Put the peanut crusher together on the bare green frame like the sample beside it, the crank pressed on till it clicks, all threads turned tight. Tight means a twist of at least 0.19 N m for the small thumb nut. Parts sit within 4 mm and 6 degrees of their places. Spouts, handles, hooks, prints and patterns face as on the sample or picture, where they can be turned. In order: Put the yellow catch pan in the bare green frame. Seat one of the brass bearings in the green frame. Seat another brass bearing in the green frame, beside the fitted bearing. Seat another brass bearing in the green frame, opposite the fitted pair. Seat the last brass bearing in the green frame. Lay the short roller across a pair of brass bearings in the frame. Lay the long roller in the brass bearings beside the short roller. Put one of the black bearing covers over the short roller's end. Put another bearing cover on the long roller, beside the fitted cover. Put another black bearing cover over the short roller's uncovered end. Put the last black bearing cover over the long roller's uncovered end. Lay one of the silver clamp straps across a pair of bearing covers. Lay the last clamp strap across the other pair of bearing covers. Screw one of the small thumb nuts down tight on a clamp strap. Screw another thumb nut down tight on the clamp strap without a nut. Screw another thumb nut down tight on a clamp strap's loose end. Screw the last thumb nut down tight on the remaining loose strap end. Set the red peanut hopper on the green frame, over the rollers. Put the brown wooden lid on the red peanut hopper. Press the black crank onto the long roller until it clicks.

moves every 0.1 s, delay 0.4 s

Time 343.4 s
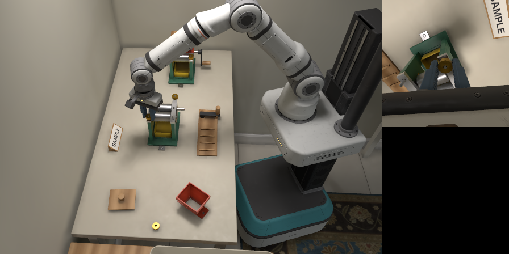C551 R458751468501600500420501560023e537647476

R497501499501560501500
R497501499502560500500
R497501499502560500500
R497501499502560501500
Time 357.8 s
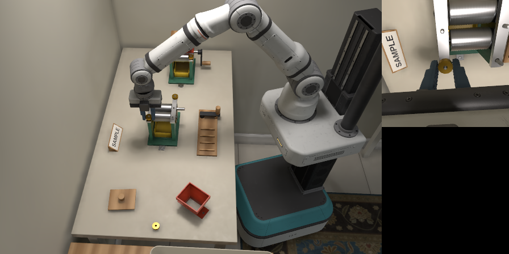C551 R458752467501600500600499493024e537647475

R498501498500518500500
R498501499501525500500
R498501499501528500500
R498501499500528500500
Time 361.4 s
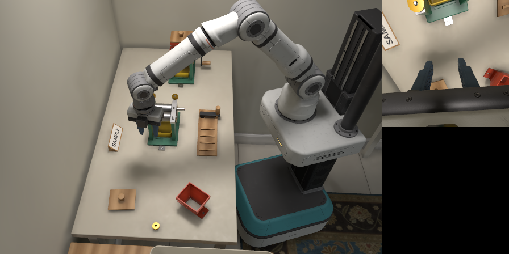C551 R462744435500600501599500489042e540648461

R506522439500463500500
R506525440500463500500
R506528441499463500500
R505532445499465500500
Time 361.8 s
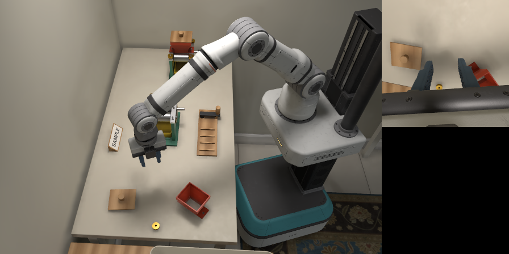C551 R465750408500600500590500544042e538656447

R504535452500467500500
R503534463500472500500
R502530476499478500500
R500522487499485500500
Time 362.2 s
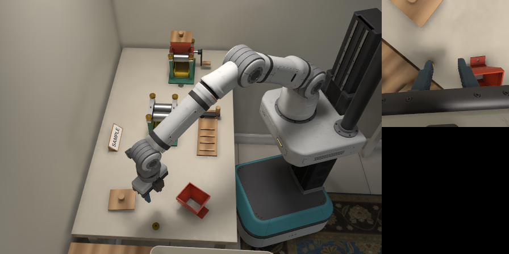C551 R468761384500600500554500584042e536670433

R499515494500492500500
R499509498500496500500
R499505499
hold
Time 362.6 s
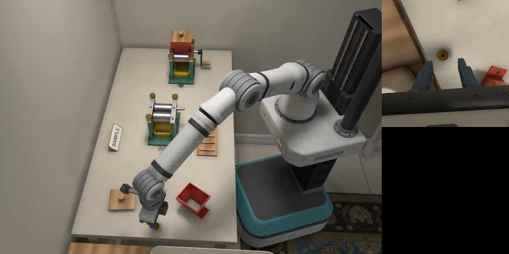C551 R469774372500600500522500598042e534681425

hold
hold
R499502499
R498502499
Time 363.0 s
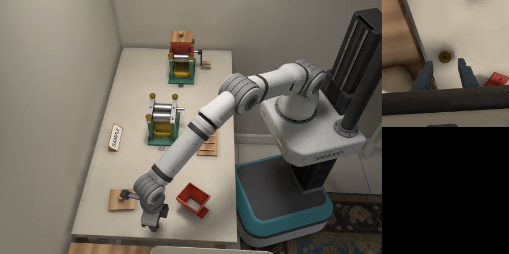C551 R469775372500600500520500598042e534682425

R498502499
hold
hold
R498506499500501500500
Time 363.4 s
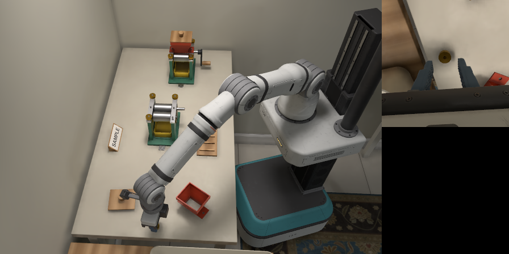C551 R469775372500600500520500598042e533682425

R497511499500503499500
R497516498500504499500
R498518498500503500500
R499516498500502500500
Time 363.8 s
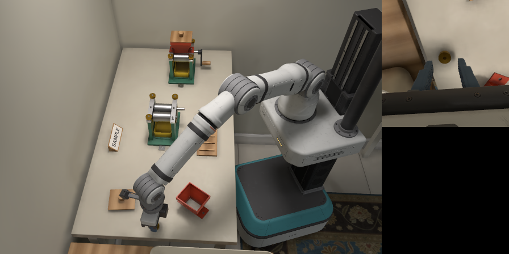C551 R468776373500600500520500598042e533682425

R499512499
R499508499
hold
hold
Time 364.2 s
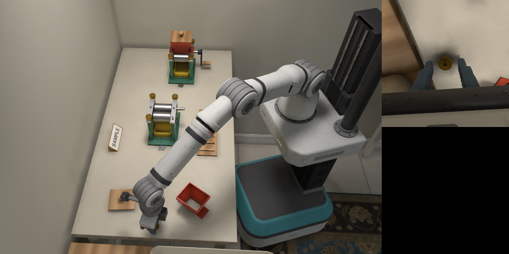C551 R468782372500600500525500597042e532686424

R499501498500500500460
R499502498500500500460
R499502498500500500460
R499502499500500500460
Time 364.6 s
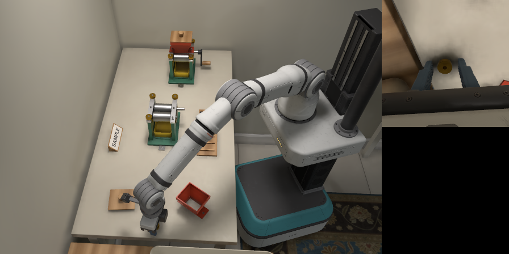C551 R468783373500600500525500597042e532687424

R499502499
hold
hold
hold
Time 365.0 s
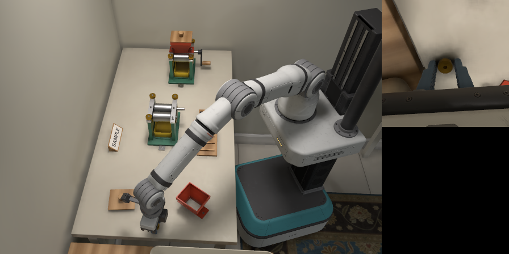C551 R468783372500600500525500597024e532687424

R499496499501497500500
R499488500500492500500
R500478506500481500500
R501470514500471500500
